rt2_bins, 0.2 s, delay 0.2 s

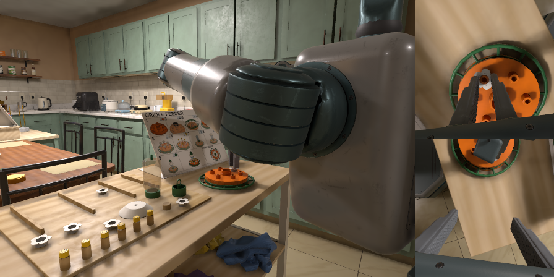R 585 -336 1008, 3 23 -97, 99 -11 0, 97. L 604 -164 883, 0 0 -100, -99 10 0, 22. Base. Camera -149 480 1154, 81 -56 -17, -56 -83 0

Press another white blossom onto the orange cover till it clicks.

0 128 128 128 128 128 128 62 128 128 131 128 128 128 211 128 128 128
